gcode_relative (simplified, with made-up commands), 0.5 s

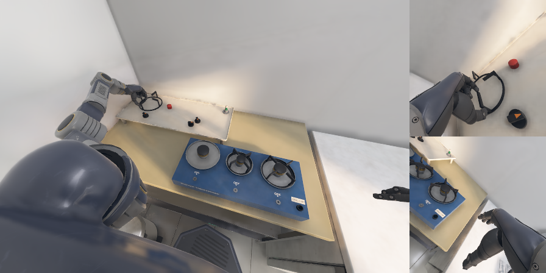R 368 -348 225, 0 -1 -100, 94 34 0, 96, tips 15 -12 123, 21 106 124, 4 106 125, -13 107 122, -28 104 102. L 533 693 115, 16 1 -99, -99 -5 -16, 29, tips 15 -17 124, 15 -77 125, 6 -43 74, -10 -40 66, -22 -39 59. Base. Head 28 50. Camera 101 37 610, 57 30 -77, 47 -88 0

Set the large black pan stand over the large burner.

T2 G91 G1 X-0.3 Y-0.4 Z-2.7 A0.0 B0.0 C0.0 S10.6
T2 M100 (thumb) 1.1 -11.3 -1.4
T2 M100 (index) 1.3 13.5 -1.9
T2 M100 (middle) 0.0 0.0 -1.8
T2 M100 (ring) 0.0 -0.1 -2.1
T2 M100 (little) -0.1 -0.2 -1.8
